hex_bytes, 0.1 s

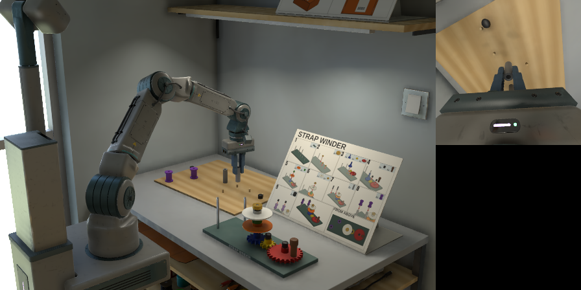R 68 699 1891, 0 100 1, -90 0 -44, 16. Base. Camera 793, 0 30 95, 100 1 0

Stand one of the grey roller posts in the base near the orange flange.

92D88F79B80D8097F7E50800800800
